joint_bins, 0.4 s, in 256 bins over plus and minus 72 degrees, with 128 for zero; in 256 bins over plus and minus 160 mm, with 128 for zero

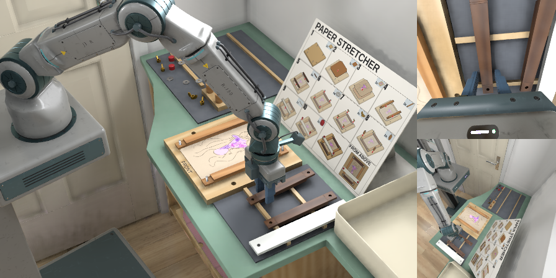R joints 54 56 5 89 -7 36 -37, 420 -441 27, 0 0 -100, -14 -99 0, 34. Torso joints 578. Base. Camera -226 -1227 1065, 41 65 -64, 81 -58 -7

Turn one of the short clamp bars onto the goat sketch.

128 128 128 128 128 128 128 1 128 128 128 128
